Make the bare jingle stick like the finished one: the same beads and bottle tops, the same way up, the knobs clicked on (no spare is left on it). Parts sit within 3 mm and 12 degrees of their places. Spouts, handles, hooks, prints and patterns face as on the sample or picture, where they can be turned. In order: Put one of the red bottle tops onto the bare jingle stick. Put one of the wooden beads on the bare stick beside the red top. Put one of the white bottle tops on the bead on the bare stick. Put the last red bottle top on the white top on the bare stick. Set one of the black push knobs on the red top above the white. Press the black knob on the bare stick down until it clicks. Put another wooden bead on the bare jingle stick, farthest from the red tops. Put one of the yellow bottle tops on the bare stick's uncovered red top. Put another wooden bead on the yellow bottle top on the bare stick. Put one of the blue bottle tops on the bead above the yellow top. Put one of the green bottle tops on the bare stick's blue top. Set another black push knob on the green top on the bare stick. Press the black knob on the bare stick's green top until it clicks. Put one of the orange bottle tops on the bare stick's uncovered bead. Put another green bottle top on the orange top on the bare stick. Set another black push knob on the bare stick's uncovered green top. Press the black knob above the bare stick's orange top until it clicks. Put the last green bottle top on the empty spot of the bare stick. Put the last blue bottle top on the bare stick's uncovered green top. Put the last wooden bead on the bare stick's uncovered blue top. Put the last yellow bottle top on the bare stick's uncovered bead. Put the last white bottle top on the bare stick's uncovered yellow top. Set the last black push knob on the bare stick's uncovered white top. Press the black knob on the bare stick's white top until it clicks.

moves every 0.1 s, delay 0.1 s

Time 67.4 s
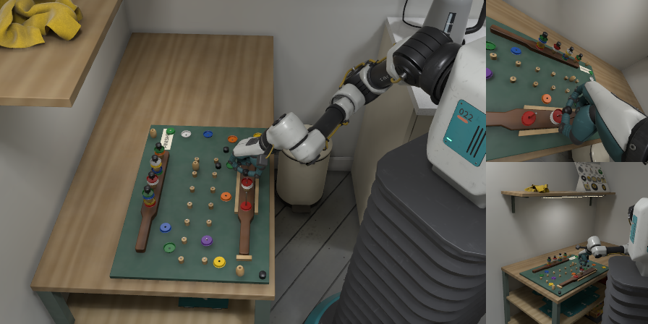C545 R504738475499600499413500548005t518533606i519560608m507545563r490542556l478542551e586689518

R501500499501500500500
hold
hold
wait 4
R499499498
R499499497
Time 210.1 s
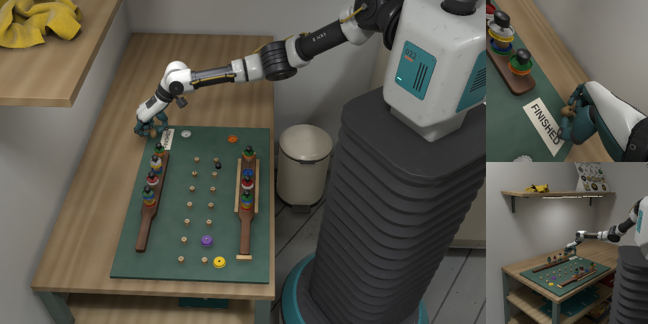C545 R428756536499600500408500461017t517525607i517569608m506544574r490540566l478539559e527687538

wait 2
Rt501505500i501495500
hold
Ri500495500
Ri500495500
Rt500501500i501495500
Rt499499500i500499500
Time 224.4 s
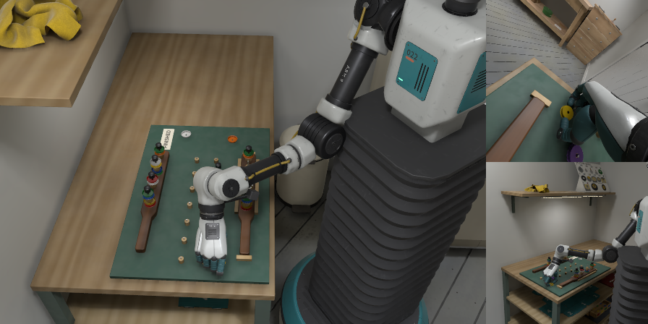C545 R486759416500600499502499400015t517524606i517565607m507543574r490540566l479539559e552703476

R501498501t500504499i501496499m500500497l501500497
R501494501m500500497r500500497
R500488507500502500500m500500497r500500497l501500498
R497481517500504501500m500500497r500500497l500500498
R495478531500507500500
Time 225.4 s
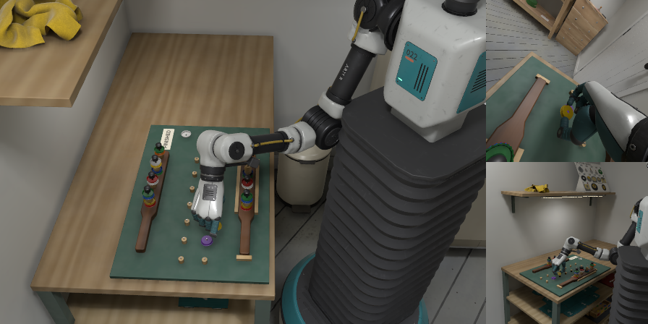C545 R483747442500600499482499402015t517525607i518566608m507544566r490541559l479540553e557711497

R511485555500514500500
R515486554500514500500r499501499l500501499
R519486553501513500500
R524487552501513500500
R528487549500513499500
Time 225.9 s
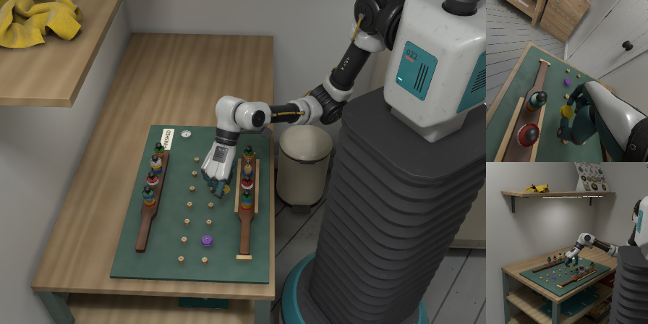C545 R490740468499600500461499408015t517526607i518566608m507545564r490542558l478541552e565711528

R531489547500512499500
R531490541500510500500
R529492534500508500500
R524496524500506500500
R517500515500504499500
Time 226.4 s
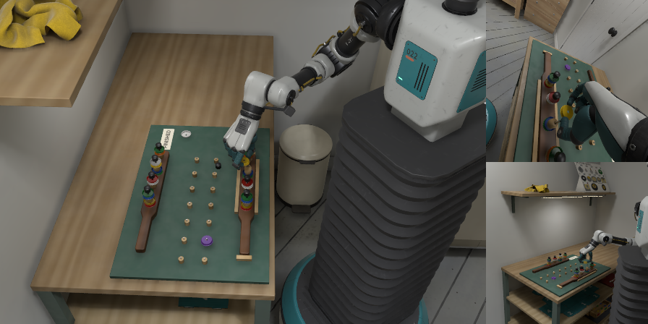C545 R504736487499600499447499415015t517526607i518566608m507545564r490542558l478541552e572693564

R510503507
R504504502
R500504499501500500500
hold
hold
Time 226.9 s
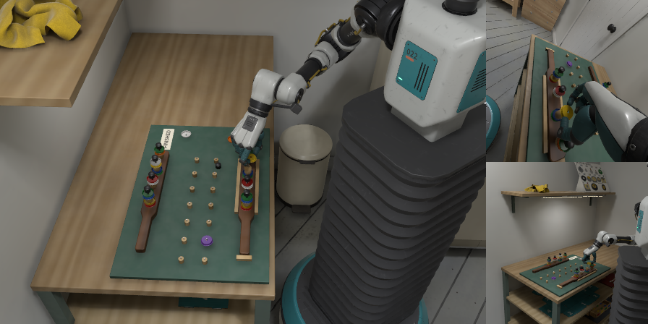C545 R506738489500600500445500416015t517526607i518566608m507545564r490542558l478541552e574691567

hold
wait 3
R499499497
hold
hold
hold
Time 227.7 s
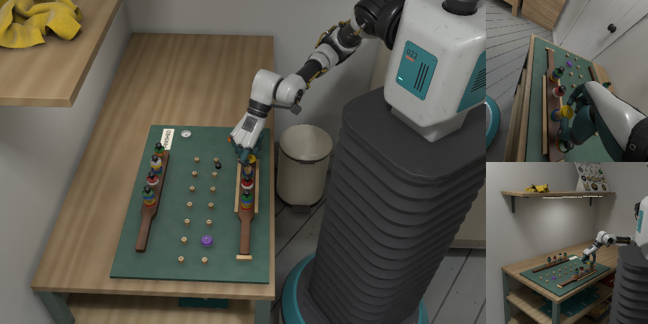C545 R506738489500600500446500416015t517526607i518566608m507545564r490542558l478541552e574692566

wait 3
R499501498
R498503498
R498504497
R499503497
R499501498
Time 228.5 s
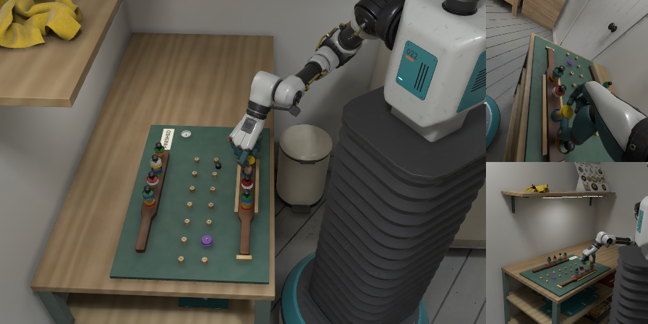C545 R506740489500600500445500416015t517526607i518566608m507545564r490542558l478541552e575694564

hold
hold
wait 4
R500499498
R499500497
R498501497
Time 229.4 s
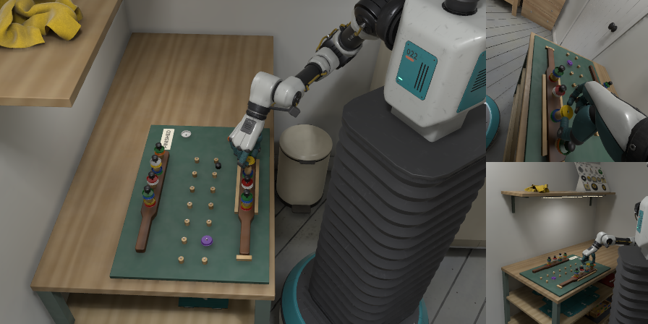C545 R505740488500600500446500416015t517526607i518566608m507545564r490542558l478541552e575694564

R498501498
R499501499
R499501499
R499502498
R499502498
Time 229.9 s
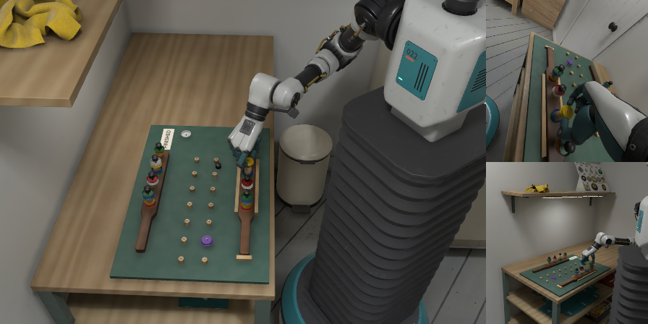C545 R505741488500600500446500416015t517526607i518566608m507545564r490542558l478541552e575695563

R500503498
R500504499
R500508499
R500511499
R500509498
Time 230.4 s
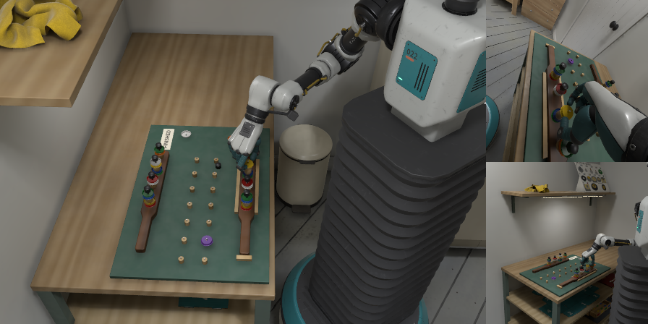C545 R505744488500600500446500416015t517526607i518566608m507545564r490542558l478541552e577697561

R500505498
hold
hold
hold
Rt500501499i500497499
Rt501500500i500499500
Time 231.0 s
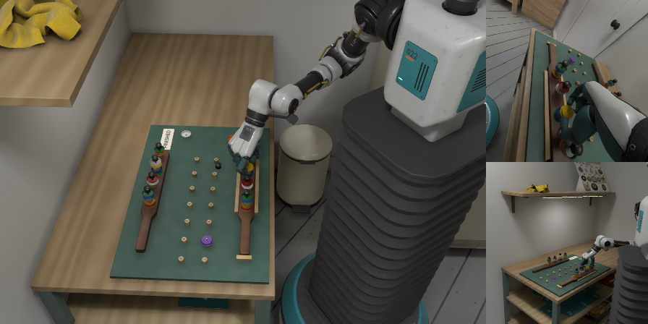C545 R505746488500600500446500416015t517526607i518566608m507545564r490542558l478541552e578698559

Rt500498500i500502500
Rt499495500i500505500
Rt499493501i499509500m500499502r500500502l500500502
Rt499496500m500499505r500500503l500499504
Rm500500506r500499504
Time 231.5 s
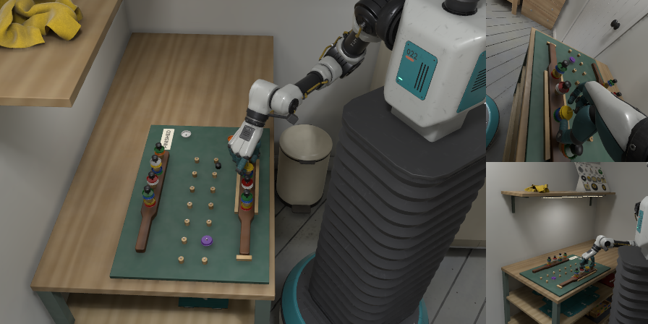C545 R505746488500600500446500416025t517519607i517574608m507544567r490542559l478541554e578698559

Rt500500499m500500506r500500504l501498503
Ri500500499m500500505r500500502l501499503
Rr500500502
R500495499r500500502
R500488499l500500501
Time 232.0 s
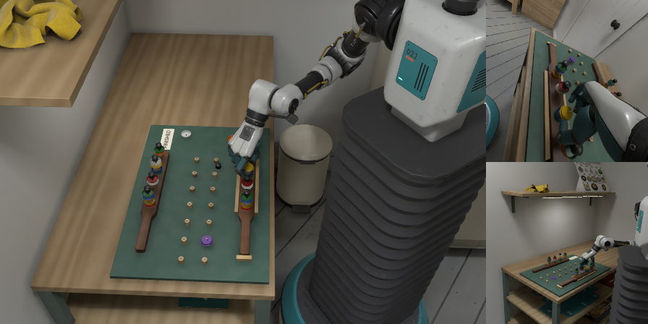C545 R505746488500600500445500416025t517519606i517575607m507544574r490541564l478539558e578698559

R496481503r500500501
R490476509r500499501
R480481518
R470492528r500499501
R462505535
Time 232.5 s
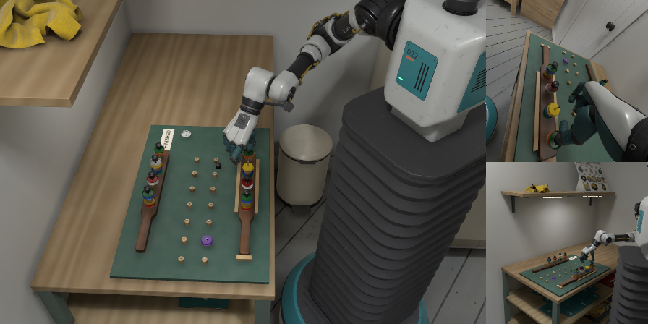C545 R498738495500600500446500416025t517519606i517575607m507544574r490540566l478539559e563679575

R458511539
R457513539
R458513540
R458513540
R458514541
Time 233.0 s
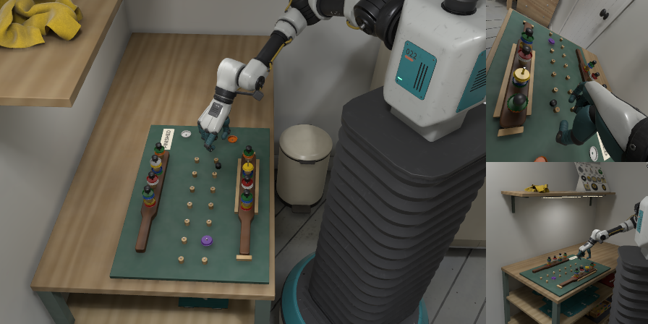C545 R478744514500600500446500416025t517519606i517575607m507544574r490540566l478539559e550664578

R458514541500501500500
R459514540
R462512537
R467511531
R474508524
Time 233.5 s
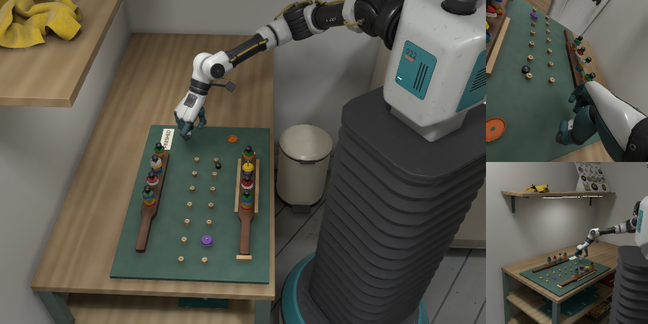C545 R459751533500600499445500417025t517519606i517575607m507544574r490540566l478539559e544675569

R483505517
R491502509
R497500504
hold
hold
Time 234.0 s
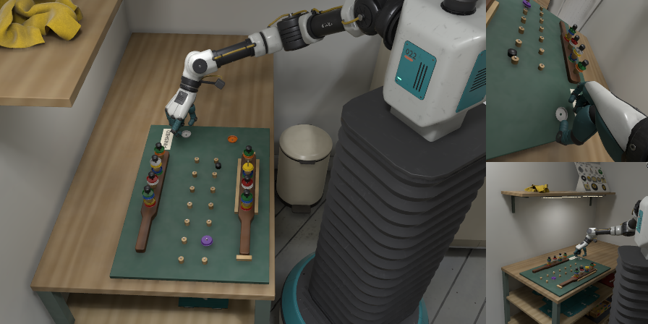C545 R454753537500600500445500417025t517519606i517575607m507544574r490540566l478539559e541679563

hold
hold
hold
hold
R502497500
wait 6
R501502498
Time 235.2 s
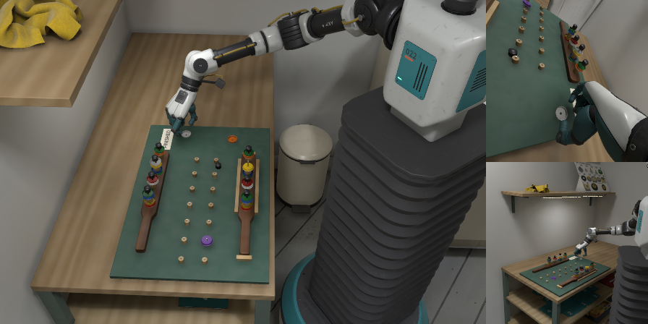C545 R454753538500600500445500417025t517519606i517575607m507544574r490540566l478539559e541678564

R501505498
R501509498
R501509499
R501508498
R501505499
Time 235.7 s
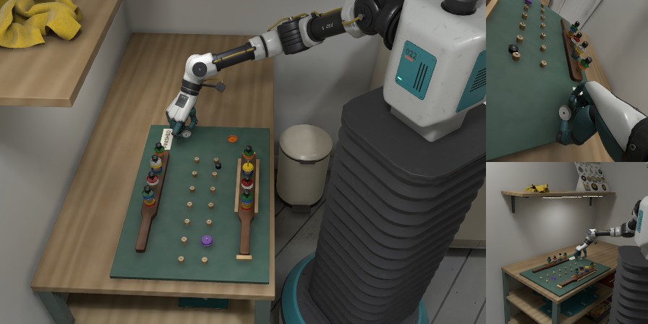C545 R454757537500600500445500417025t517519606i517575607m507544574r490540566l478539559e541681561

R501503499
hold
hold
hold
Rt500504500i500495500
hold
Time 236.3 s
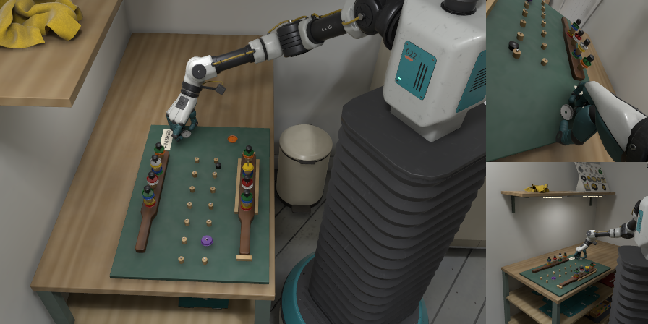C545 R454758537500600500445500417024t517520606i517574607m507544574r490540566l478539559e540682560

Ri500495500
Rt500502500i500495500
Rt500502500i500495500
Rt501503500i501495500
Rt501503500i501495500
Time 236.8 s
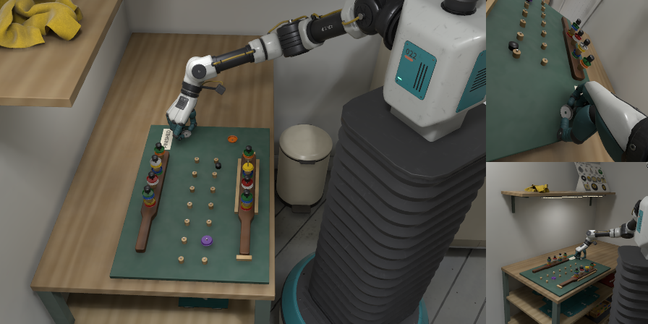C545 R454758537500600500445500417015t517524607i517566608m507544574r490540566l478539559e540682560

Rt500500499i500499499l501500500
Rt500503498i500497498m500500498r500500498l501500498
Rm500500497r500500497
Rt500504499i501496499m500500497l501500497
R502495498i501495499m500500497r500500497
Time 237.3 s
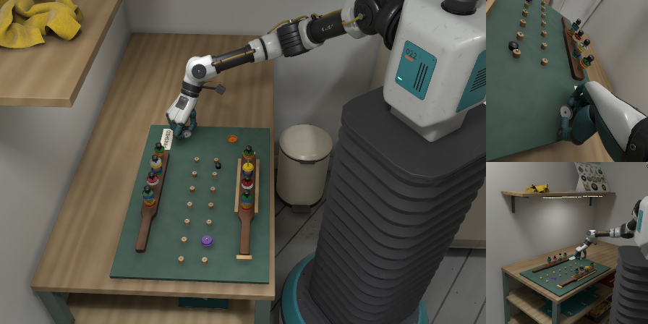C545 R454758537500600500445500417015t517525607i517566607m507544571r490540563l479539557e540682560

R504491495m500500497r500500497l501500498
R512487488m500500497r500500497l500500498
R522484479
R532482471m500500497r500501497l500501498
R538480464
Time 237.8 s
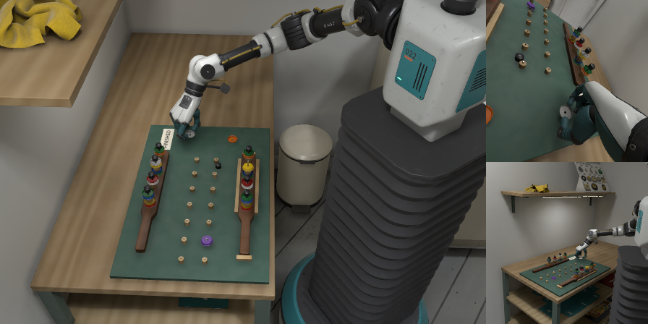C545 R461753531500600500445500417014t517526607i518566608m507544567r490540559l479540554e546676569

R541480461
R542480459m500501498r500501499l500501499
R542481459
R542482459
R542482459r500501499
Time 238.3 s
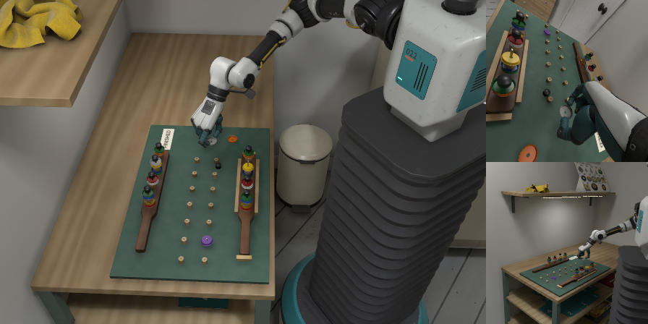C545 R480744513499600500445500416015t517526607i518566608m507545564r490541558l478541552e551664578

R542482459
R541483460
R540484461
R535486465500499500500
R529490470
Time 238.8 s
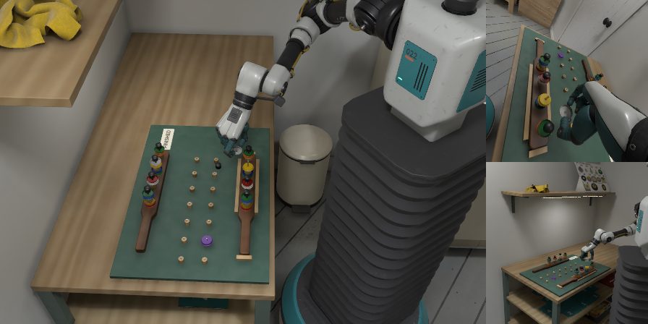C545 R499737495499600500445500417015t517526607i518566608m507545564r490542557l478541552e562676576

R521495478
R514499485
R507502492
R502503496
hold
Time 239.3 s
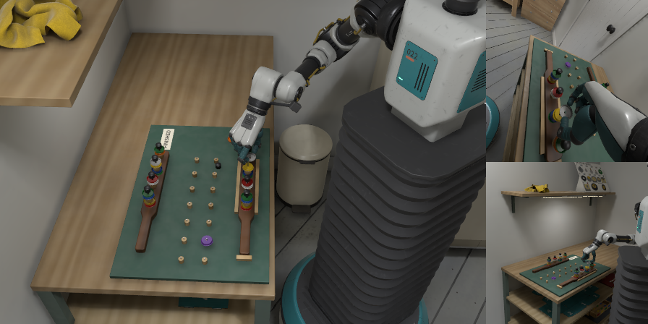C545 R506736489499600500446500416015t517526607i518566608m507545564r490542557l478541552e573690567

hold
hold
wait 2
R500500497
hold
hold
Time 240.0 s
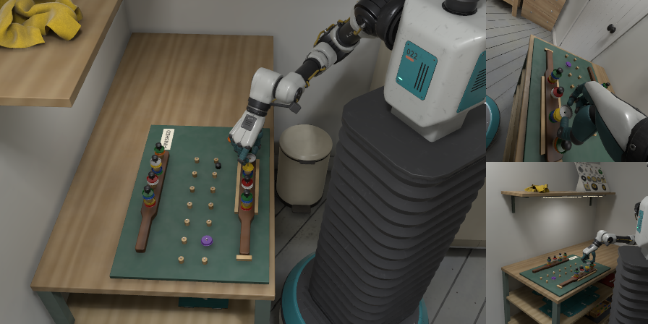C545 R506737488500600500446500416015t517526607i518566608m507545564r490542557l478541552e573691567

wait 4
R499500499
R498500499
R497501499
R497502498
R498502498
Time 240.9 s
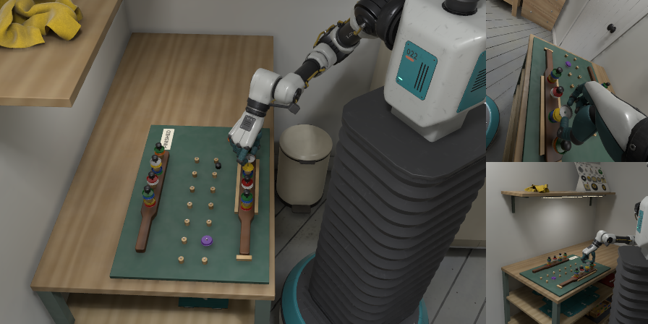C545 R505738489499600500446500416015t517526607i518566608m507545564r490542557l478541552e573691566

R498502498
R498501498
R498502498
hold
R500502498
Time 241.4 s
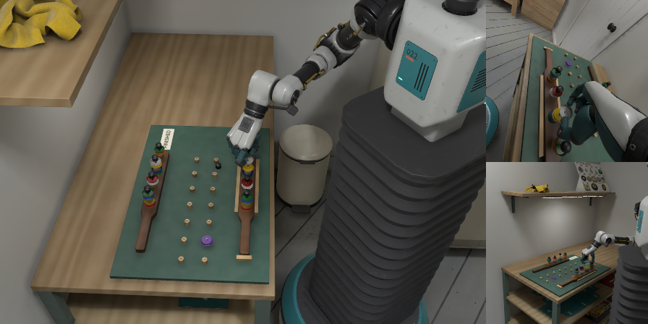C545 R504739488500600500446500416015t517526607i518566608m507545564r490542557l478541552e573693565

R500503499
R500506499
R500508498
R501510498
R501508498
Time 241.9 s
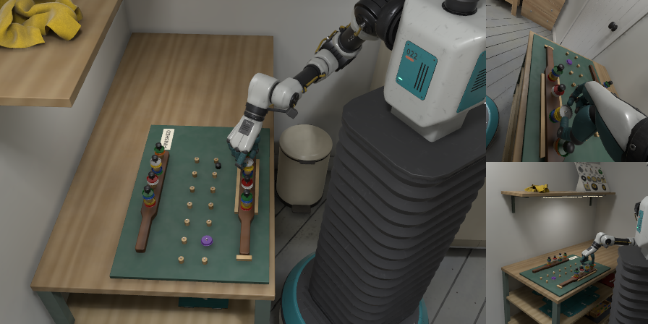C545 R504742488500600500446500416015t517526607i518566608m507545564r490542557l478541552e576696562

R500504499
hold
hold
Rt499502498i501494497
hold
hold
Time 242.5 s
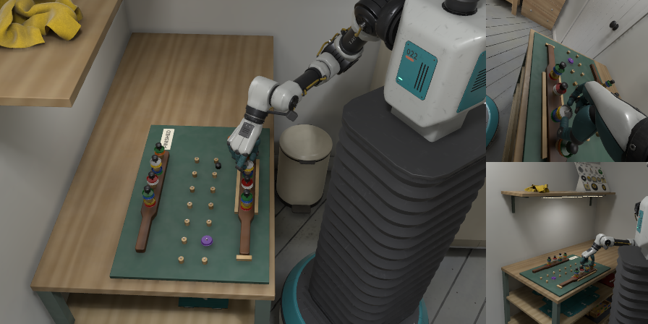C545 R504743488500600500446500416015t517526607i518566608m507545564r490542557l478541552e576696561

Rt499501499i500497499
Rt501500500i500500501
Rt500498500i500502500
Rt500495501i500505500
Rt499494500i499508499m500499503r500500502l500500502
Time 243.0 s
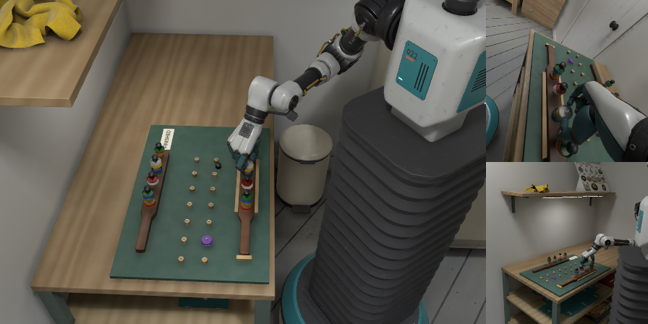C545 R504743488500600500446500416017t517524607i518567608m507545564r490542557l478541552e576696561

Rm500499506l501498503
Rm500500506r500498506l501498503
Rm500500506r500499504l500499502
Rr500500504l500500502
Rt500501500m499500503r500500502l500500502
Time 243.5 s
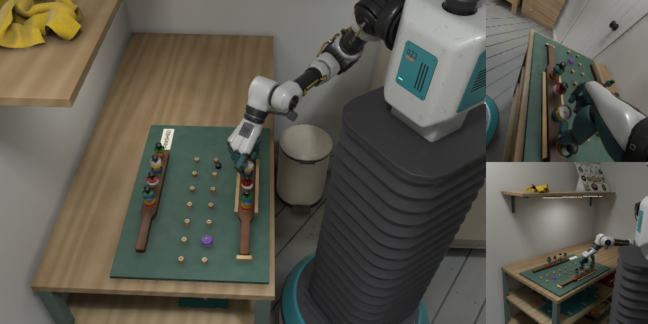C545 R504743488500600500446500416025t517519607i517574608m507544572r490541562l479539556e576696561

R500496498r500500502
R500490498m500500501r500500502l500500502
R495486501500501500500
R486485506500503500500r500499501l500500502
R475490513500505499500
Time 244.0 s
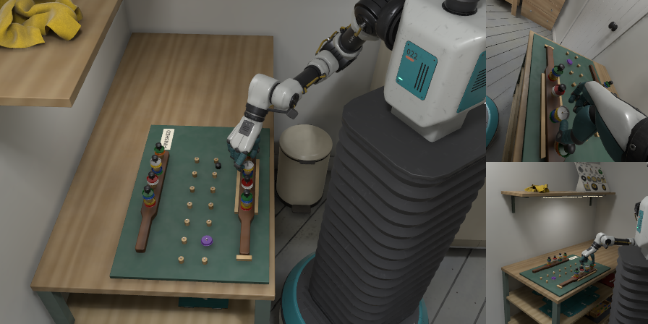C545 R503740489499600500445500417024t517520607i517574608m506544574r490541565l478539559e572692565

R464497520500507499500
R458507523500509500500
R458517522500510500500
R467524517500509500500
R479528510500507500500
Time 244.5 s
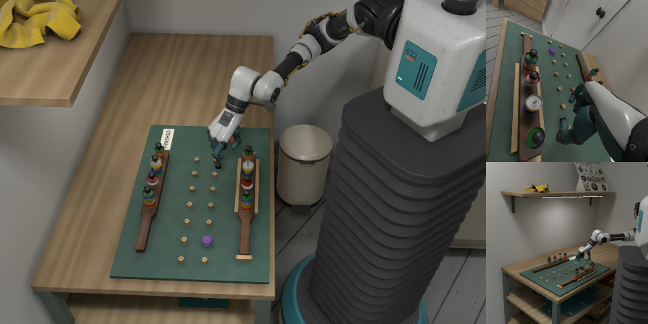C545 R486743499501600500434500424024t517520607i517574608m506544574r490540566l478539560e562687568

R490526505500505501500
R496520501500504501500
R499512500
hold
hold
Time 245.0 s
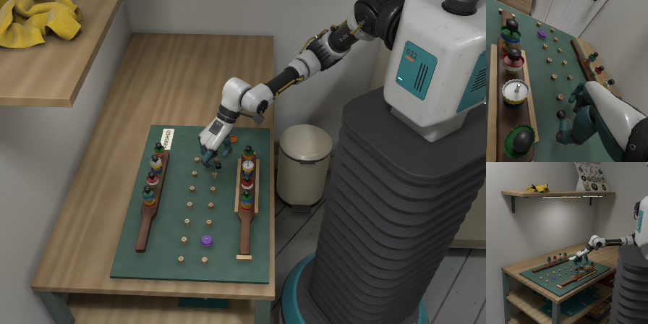C545 R482753501500600499429500429024t517520607i517574608m506544574r490540566l478539560e565694561

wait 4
R500499500
hold
R500498500
hold
hold
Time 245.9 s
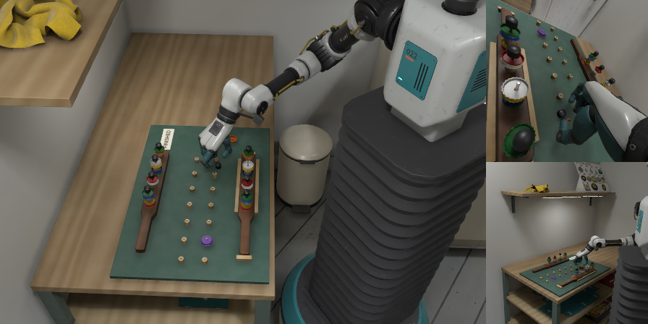C545 R482753501500600499430500429024t517520607i517574608m506544574r490540566l478539560e565694562

hold
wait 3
R501503499t500505500i500495500
R501508499
R501511499i500495500
R500511498i500497500
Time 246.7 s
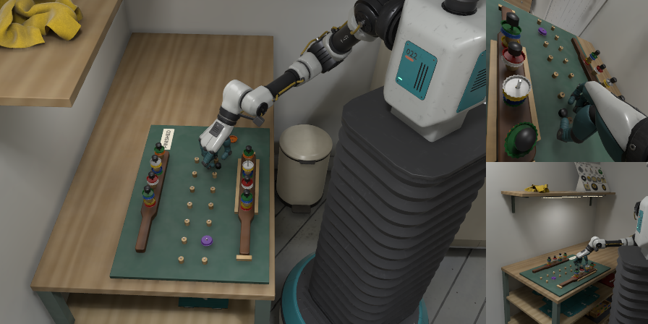C545 R482755501500600499430500429017t517525607i517569608m506544574r490540566l478539560e566696560

R500510499t500501500
R500507499t500499499i500498499
R500504499t501503498i501495498m500500498r500501498l501500498
Rt500500499i500499500m499500500r499500500l501500500
R500500499t500503500i500497500m500500499r500500499l500500499
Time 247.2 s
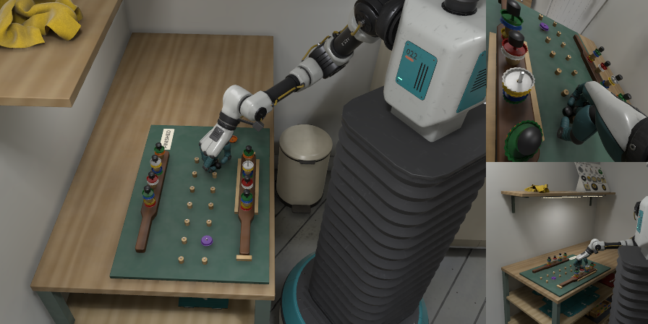C545 R482759501500600499430500429013t517527605i518565606m506544573r490540565l479539559e567698557

Rt500500501i499503501m500500501r500500501l500500501
Rm500500501
hold
Rt500499500
Rt501505500i501495500
hold
Rt500504500
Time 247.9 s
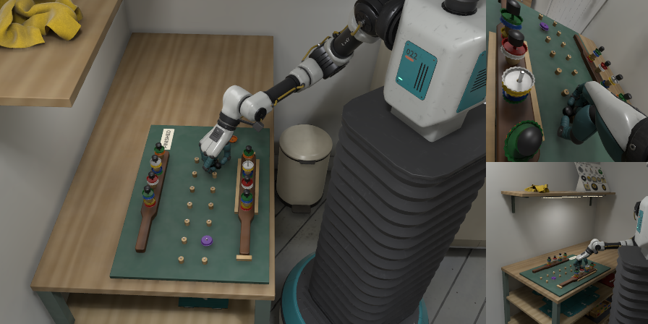C545 R482759501500600499430500429009t518530606i518564608m506544574r490540566l479539560e567698557

Ri500495500
Rt500501500
Rt500497500i500499500
Rt500501498i500498498m500500499r500500499l500500499
Rt501505497i501496497m500500497r500500497l500500497
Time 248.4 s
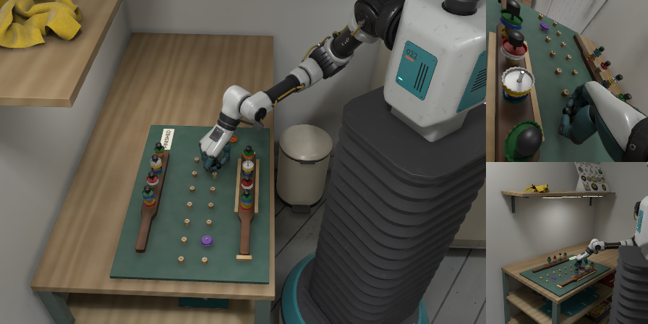C545 R482759501500600499430500429007t517530606i518561608m506543574r490540566l479539559e567698557

Rt501507497i501494497l501500497
Rt500505498m500500497r500500497
R501497499t500506498i501492497m500500497r500500497l501501498
R501493499m500500497l500500498
R501485499t500506498m500500497r500500497l500500498
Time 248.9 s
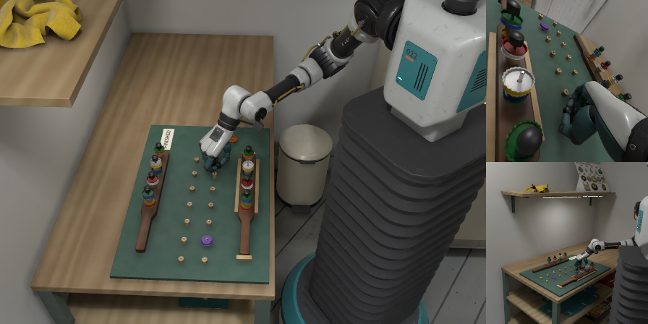C545 R482758501500600499430500429005t518533606i518561608m506544569r490540561l479540555e567697558

R502476498501500500500m500500497l500500498
R509469494m500500497r500501497l500501498
R519464487
R530465481m500501498l500501498
R537469477m500501498r499501499
